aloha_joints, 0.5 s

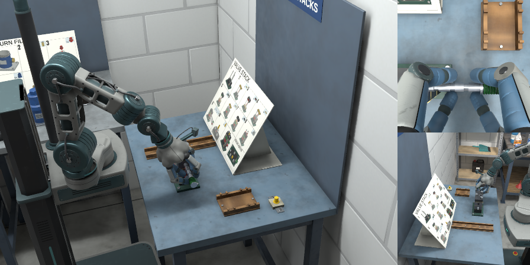R joints 111 -86 -5 138 -11 24 121, 340 -245 101, 42 0 -91, -68 -65 -32, 35, tips 0 -27 158, 26 0 157, 0 28 158, -27 0 158. Torso joints 590. Base. Camera 3 -1466 1080, 25 80 -54, 94 -33 -5
[1.931, -1.497, -0.093, 2.413, -0.196, 0.415, 2.110, 0.22, 0.000, -0.027, 0.158, 0.026, 0.000, 0.157, 0.000, 0.028, 0.158, -0.027, 0.000, 0.158, 0.590, 0.000, 0.000, 0.000]

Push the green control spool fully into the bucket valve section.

[1.969, -1.437, -0.139, 2.354, -0.267, 0.544, 2.083, 0.17, 0.000, -0.022, 0.158, 0.022, 0.000, 0.157, 0.000, 0.025, 0.158, -0.021, 0.000, 0.158, 0.590, 0.000, 0.000, 0.000]
